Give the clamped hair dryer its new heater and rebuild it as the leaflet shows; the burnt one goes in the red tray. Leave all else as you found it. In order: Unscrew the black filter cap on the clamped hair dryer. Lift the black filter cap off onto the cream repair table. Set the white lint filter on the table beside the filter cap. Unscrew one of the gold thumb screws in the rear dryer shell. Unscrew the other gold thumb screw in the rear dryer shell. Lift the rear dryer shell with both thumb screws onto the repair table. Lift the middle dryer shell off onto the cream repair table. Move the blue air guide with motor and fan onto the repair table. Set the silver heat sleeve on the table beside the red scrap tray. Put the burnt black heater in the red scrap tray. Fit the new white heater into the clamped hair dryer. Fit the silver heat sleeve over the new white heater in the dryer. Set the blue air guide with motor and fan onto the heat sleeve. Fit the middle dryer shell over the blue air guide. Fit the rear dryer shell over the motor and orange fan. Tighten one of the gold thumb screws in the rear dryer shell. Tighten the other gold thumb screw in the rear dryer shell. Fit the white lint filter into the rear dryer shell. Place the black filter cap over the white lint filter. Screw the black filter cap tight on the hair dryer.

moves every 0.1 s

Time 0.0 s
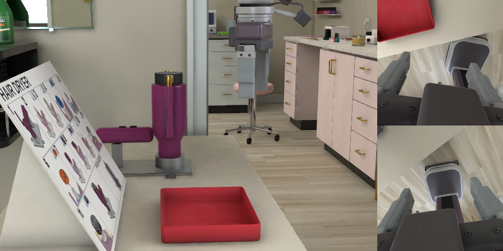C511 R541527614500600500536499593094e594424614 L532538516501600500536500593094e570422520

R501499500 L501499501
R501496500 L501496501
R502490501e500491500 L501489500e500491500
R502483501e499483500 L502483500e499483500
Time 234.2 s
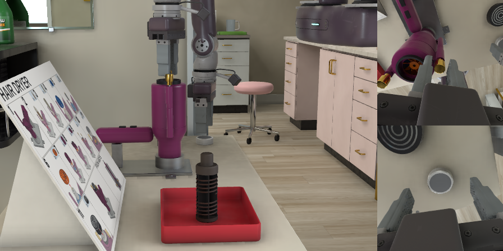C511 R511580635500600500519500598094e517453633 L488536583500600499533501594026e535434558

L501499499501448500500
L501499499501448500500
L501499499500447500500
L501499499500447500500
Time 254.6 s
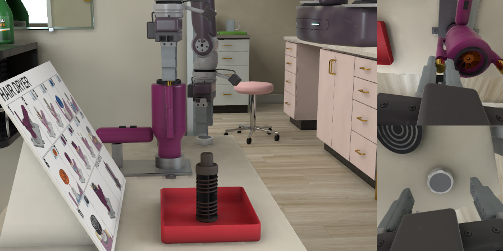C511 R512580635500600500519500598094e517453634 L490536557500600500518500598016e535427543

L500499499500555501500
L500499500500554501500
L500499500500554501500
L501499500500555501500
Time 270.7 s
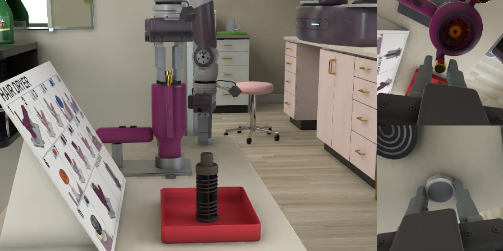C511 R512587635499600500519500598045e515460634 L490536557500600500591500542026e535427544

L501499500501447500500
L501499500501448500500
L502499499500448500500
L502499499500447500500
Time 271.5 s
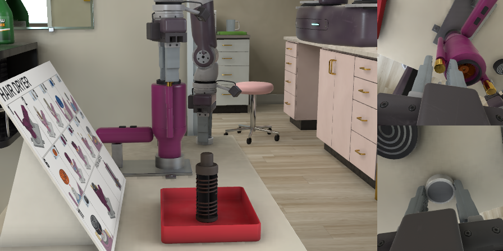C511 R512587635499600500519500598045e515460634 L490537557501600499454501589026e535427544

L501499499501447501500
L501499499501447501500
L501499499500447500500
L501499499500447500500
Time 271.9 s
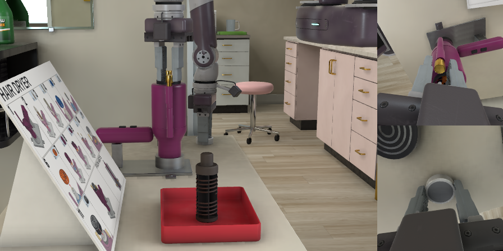C511 R512587635499600500519500598045e515460634 L490536557500600500404500528026e535427544

L501499500500448500500
L501499500501448500500
L501499499501448500500
L502499499500447500500
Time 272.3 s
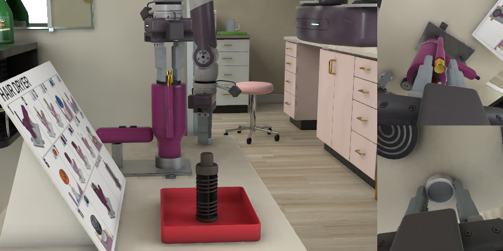C511 R512587635499600500519500598045e515460634 L490536557501600500409501459026e534427543

L501499499500452500500
L501499500500470500500
L501499500500490500500
hold
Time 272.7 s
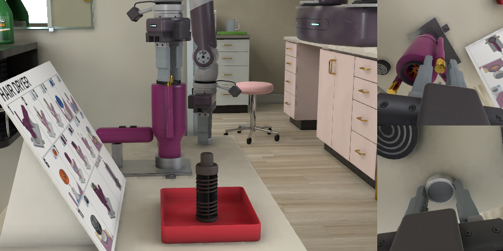C511 R512587635499600500519500598045e515460634 L490536557501600500437501422026e534427544

hold
L501500499500500501474
hold
hold
hold
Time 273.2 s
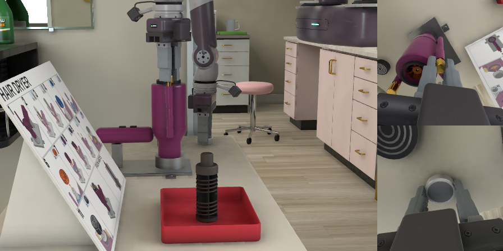C511 R512587635499600500519500598045e515460634 L490537557500600500437500422016e535427544

L501499499500513500500
L501499499500535500500
L501499499500549500500
L501499499499554500500
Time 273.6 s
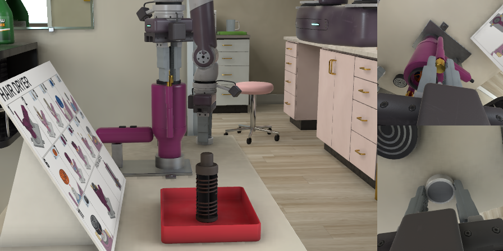C511 R512587635499600500519500598045e515460634 L490537557500600500410500457016e535427544

L501499499499555500500
L501499499500555500500
L501499499500555500500
L501499499500554500500
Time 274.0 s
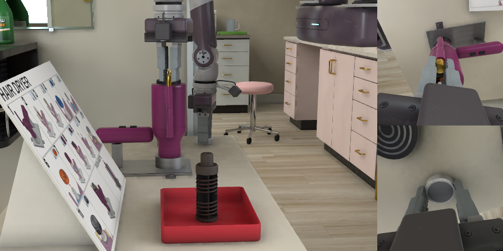C511 R512587635499600500519500598045e515460634 L490537557500600500404500529016e534427544

L501499499500555500500
L501499499500554500500
L501499499500554500500
L501499499500555501500
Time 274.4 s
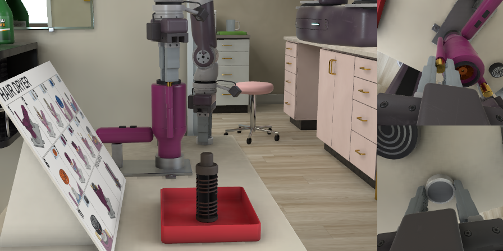C511 R512587635499600500519500598045e515460634 L490537557500600500457500590016e534427544

L501499499500555501500
L501499499500554500500
L501499499499555500500
L501499499499555500500
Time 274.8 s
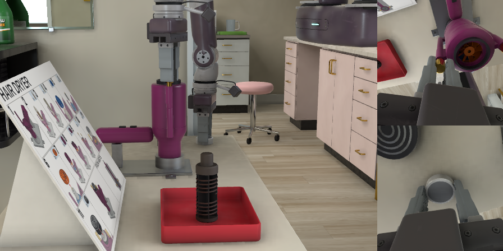C511 R512587635499600500519500598045e515460634 L490537557500600500548500588016e534427544

L501499499500555501500
L501499499500554501500
L501499499499555500500
L501499499499555501500
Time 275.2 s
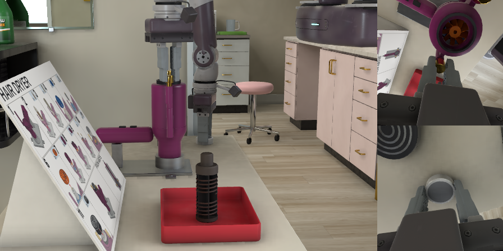C511 R512587635499600500519500598045e515460634 L490537557500600500597500524016e534427544

L501499499500555501500
L501499499500555500500
L501499499500555500500
L501499500500556501500
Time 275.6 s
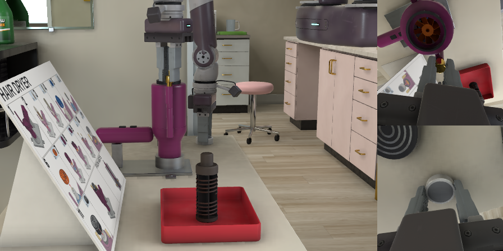C511 R512587635499600500519500598045e515460634 L490537557501600500583500444017e534427544

L502499500500543501500
L501499499500521500500
L501499499
hold
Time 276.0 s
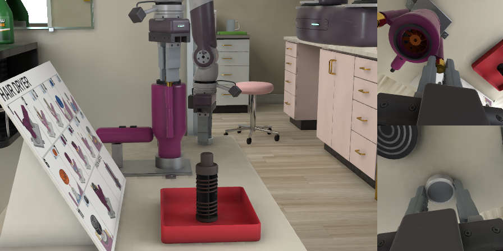C511 R512587635499600500519500598045e515460634 L490537557500600500555500417016e534427544

hold
L501499499500512501500
L501499499500521501500
L501499499500516500500
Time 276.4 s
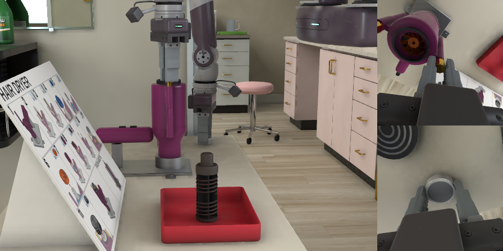C511 R512587635499600500519500598045e515460634 L490537557500600500541500409016e535427544

hold
hold
L501499499500501500514
hold
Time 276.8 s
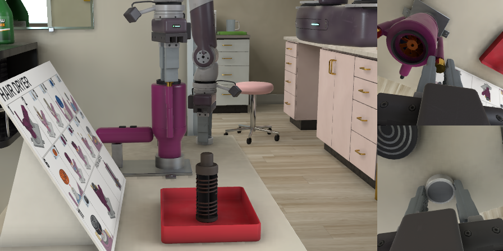C511 R512587635499600500519500598045e515460634 L490537557500600500536500407030e534427544

hold
hold
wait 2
R501489499500498500500 L502490500
R500478499500495500500 L502480499
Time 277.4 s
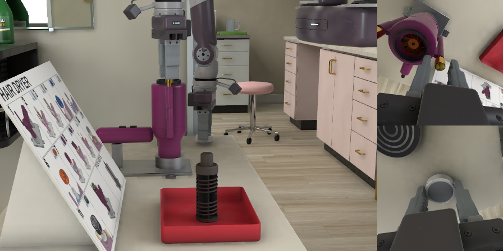C511 R512586635499600500518500598045e516458634 L490535557500600500536500407030e535426543

R500465497500491500500 L503472494
R500456495500488500500 L505468488e512477490
R498451490500486499500e518455489 L508469474e513475484
R496449486500486499500e524457484 L511475462
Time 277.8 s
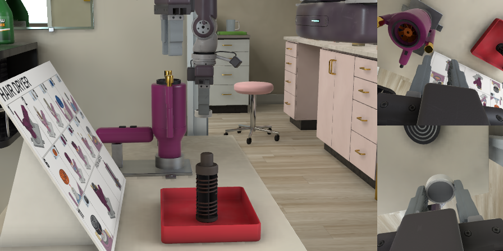C511 R510565632499600500498500600045e521441631 L493521549500600500536500407030e541416539

R495450481500486499500e521457482 L515482453e507491487
R493452476500486499500 L516486450
R491456472500486500500 L516491449
R489458467499485500500 L515494449
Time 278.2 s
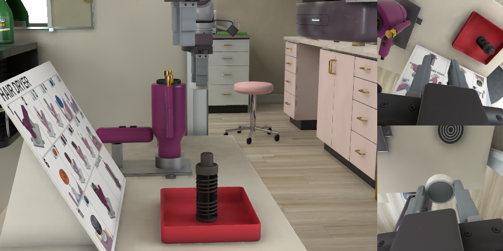C511 R507545621499600501477499597045e530423622 L499516528500600501536501407030e548409528

R488462463499485499500 L515496451
R486466460499486499500 L514498456
R485471457499486500500 L511499466
R484475454499486500500 L508499478
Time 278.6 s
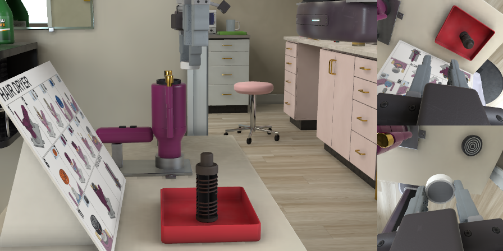C511 R501532606500600500459499591045e536414612 L504515512500600501536501407030e551407519

R484480453499486500500 L504499489
R484485452499486500500
R483489450499486500500
R483494451499486500500 L501500501
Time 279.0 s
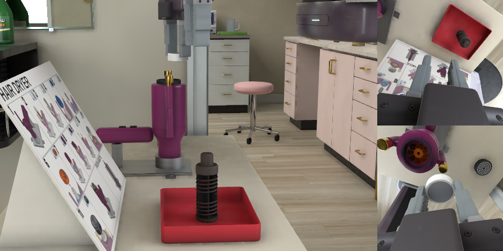C511 R493525582500600500438500579045e537415601 L505515509500600500536500407030e552407518

R485501458499486500500
R490507468499486500500
R495511482499490500500
R498511494499495501500
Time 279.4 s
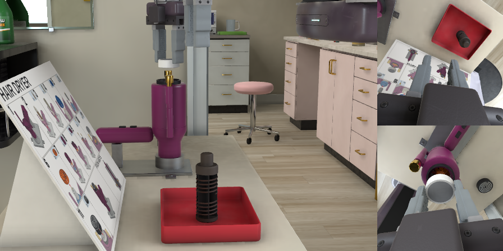C511 R489528571500600500426500567045e533421593 L505515509500600500536500407030e552407518

R500507499
hold
hold
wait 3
R501500502 L501499502
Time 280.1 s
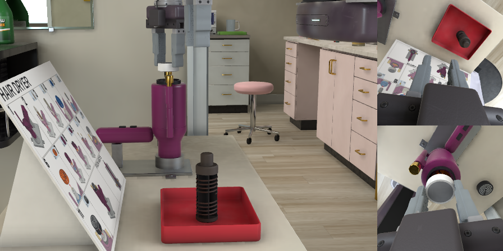C511 R489530570500600500425500566045e532422593 L505515509500600500536500407030e552407518

hold
L501499502
hold
hold
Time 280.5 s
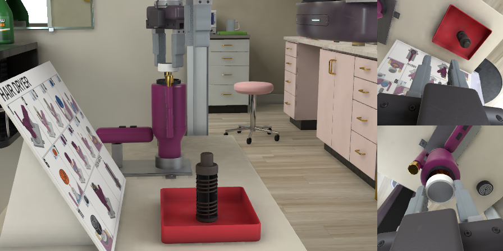C511 R489530571500600500425500566045e532422593 L505515509500600500536500407030e552407518

R501506501
R501513501
R501513501500499500500
R501510501
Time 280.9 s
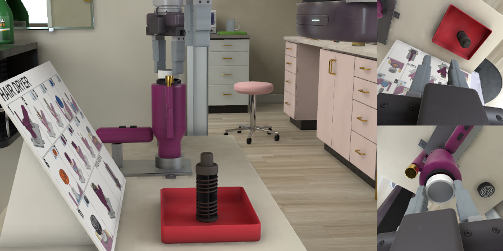C511 R489534571500600500425500566045e531425592 L505515509500600500536500407030e552407518

R501508501
R501508501
hold
hold
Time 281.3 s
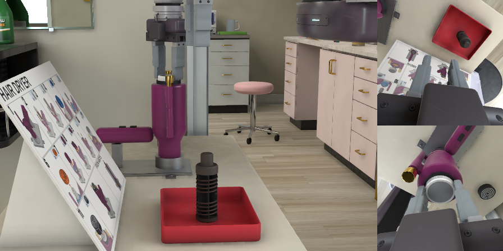C511 R489537571500600500425500566045e530427591 L505515509500600500536500407030e552407518

hold
R501501501500500500517
hold
R501500500
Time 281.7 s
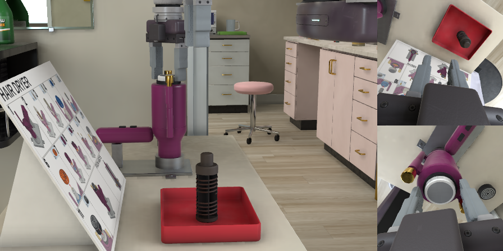C511 R489537571500600500425500566062e530427591 L505515509500600500536500407030e552407518

hold
hold
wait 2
R501499501
hold
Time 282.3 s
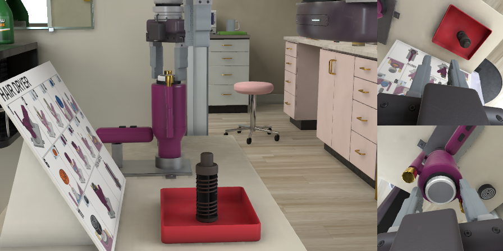C511 R489537571500600500425500566062e530427591 L505515509500600500536500407030e552407518

hold
R501490501500500500516
R501481501
R501477503
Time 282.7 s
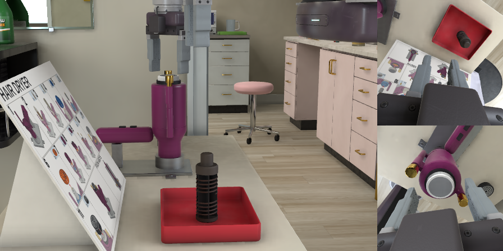C511 R489532571500600500425500566078e531424592 L505515509500600500536500407030e552407518

R501478507500499500500
R501482520500498500500
R500487534500497500500
R499493545500497500500
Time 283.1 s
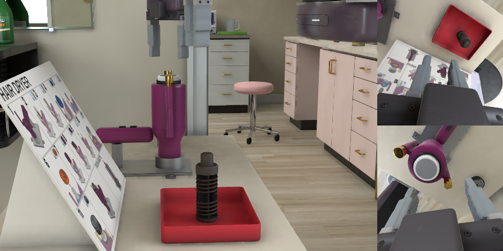C511 R489525579500600500423500564078e534418598 L505515509500600500536500407030e552407518

R499500551500497500500
R499507552500497500500
R499513551501497500500
R499519548501497500500
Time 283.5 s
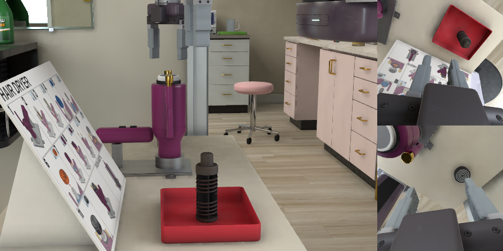C511 R488529604500600499420501560078e532417610 L505515510500600500536500407030e552407518

R499525545501497500500
R500532542501497500500
R500537537501497500500
R500542532501497501500 L501499500
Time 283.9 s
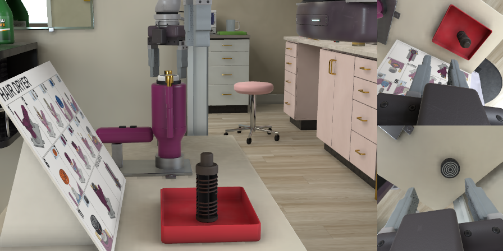C511 R487544621501600499417501556078e525426620 L505515510500600500536500407030e552407518

R500545526501497501500
R501547520501497501500
R501549516501497501500
R501547510501496501500
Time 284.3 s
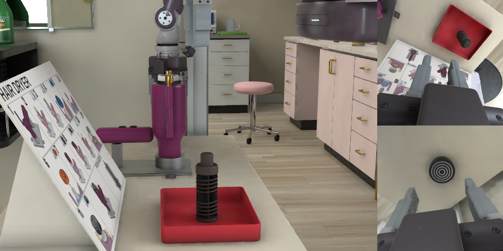C511 R487565629501600500414501552078e517442626 L505515510500600500536500407030e552407518

R501544506500496501500
R501533503500497501500
R501522501501498501500
R501511500
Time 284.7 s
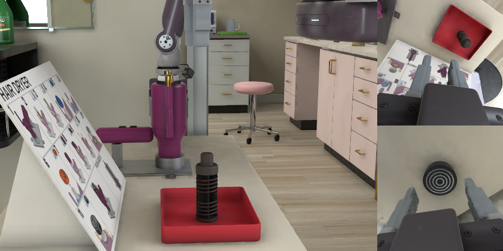C511 R487578630500600500412500548078e514455627 L505515510500600500536500407030e552407518

R501503500500499500500
hold
hold
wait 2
R501499499
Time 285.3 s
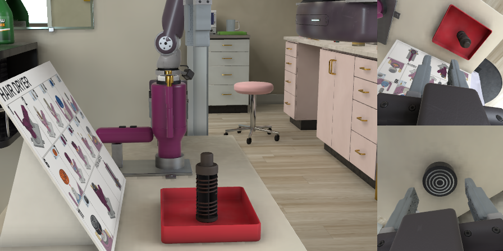C511 R487578630500600500412500547078e514456627 L505515510500600500536500407030e552407518

L501499500
hold
hold
R501509500
R501519500
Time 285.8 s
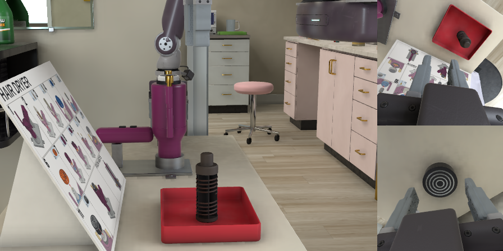C511 R487579630500600500412500547078e513458627 L505515510500600500536500407030e552407518

R501521500
R501518500
R501510500
R501502500
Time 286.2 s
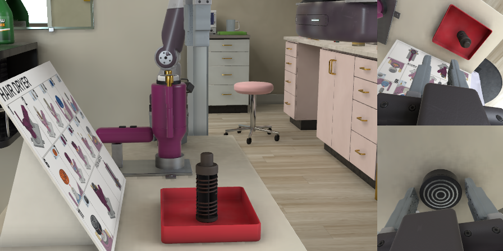C511 R487588630501600500412501547078e513465627 L505515510500600500536500407030e552407518

hold
hold
R501499500500500501479
hold
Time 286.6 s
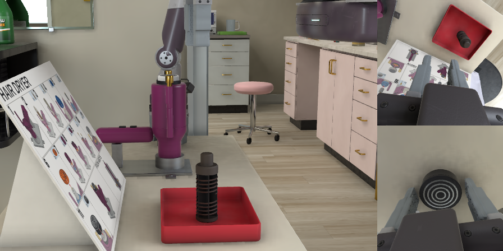C511 R487588630500600500412500547066e513465627 L505515510500600500536500407030e552407518

R501499500500500500500
hold
hold
hold
R501491499500497500490
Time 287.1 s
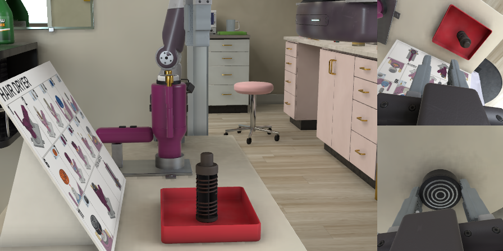C511 R487588630500600500412500547063e513465627 L505515510500600500536500407030e552407518

R501481499500493500500
R501471496500489500500
R501465493500485500500
R501461489500483499500
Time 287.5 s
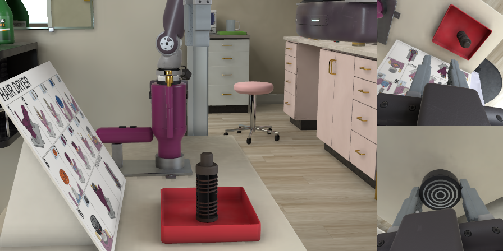C511 R487576628499600500405499532062e514454626 L505515510500600500536500407030e552407518

R501458485500482499500
R501458482500482500500
R502460479500483500500
R502461477500483499500
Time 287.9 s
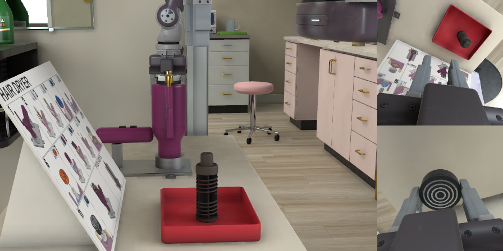C511 R487558621499600500400499506062e519438620 L505515510500600500536500407030e552407518

R501461475500482499500
R501463474499482499500
R502464473499482500500
R502465471499483500500
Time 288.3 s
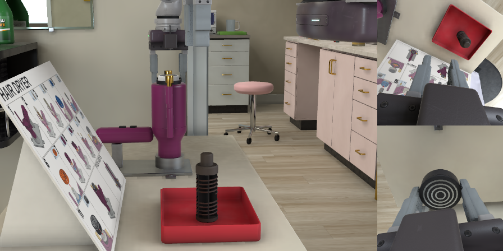C511 R488542610499600500402500479062e525426614 L505515510500600500536500407030e552407518

R502465469500483499500
R502467469500483499500
R501469468499482500500
R501471466499482500500
